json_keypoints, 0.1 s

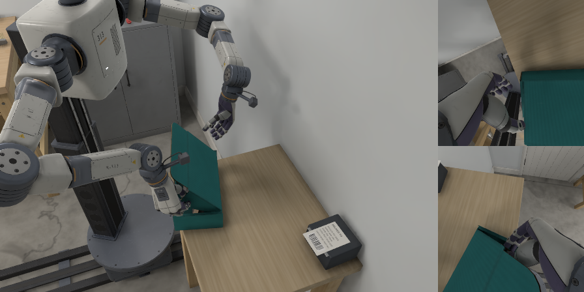R 424 -305 133, 25 55 -79, 27 -83 -49, 1, tips 17 36 123, 22 52 125, 5 52 125, -12 49 121, -28 50 109. L 449 -16 160, -61 -55 -57, -31 -50 81, 74, tips 15 -2 124, 21 -91 126, 4 -91 125, -12 -92 122, -27 -90 109. Base. Camera 638 -912 989, -13 70 -70, 98 18 0
{"right": {"points": [393.9, -371.8, 228.0, 421.2, -296.6, 138.0, 426.8, -314.1, 127.6], "thumb": [17.1, 35.9, 123.4], "index": [21.6, 51.7, 124.9], "middle": [4.6, 52.3, 124.9], "ring": [-12.2, 48.8, 120.8], "little": [-28.1, 49.6, 109.4]}, "left": {"points": [521.6, 50.3, 229.1, 433.8, -39.1, 198.5, 463.5, 7.9, 122.1], "thumb": [15.0, -1.7, 124.4], "index": [20.7, -91.2, 125.5], "middle": [3.8, -91.3, 125.0], "ring": [-12.4, -91.9, 121.5], "little": [-26.7, -90.0, 108.8]}, "base": [0.0, 0.0, 0.000]}

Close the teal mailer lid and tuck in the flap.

{"right": {"points": [396.0, -373.0, 225.8, 422.4, -297.8, 135.5, 427.7, -314.3, 125.6], "thumb": [20.3, 50.9, 118.4], "index": [20.7, 45.5, 122.6], "middle": [4.7, 47.7, 122.9], "ring": [-12.2, 48.7, 120.7]}, "left": {"points": [569.4, 8.0, 218.8, 466.5, -65.0, 192.0, 507.6, -32.8, 113.3], "thumb": [15.1, -2.1, 125.0], "index": [20.7, -91.4, 125.5], "middle": [3.8, -90.9, 125.4], "ring": [-12.3, -92.1, 121.5], "little": [-27.7, -92.8, 107.6]}}
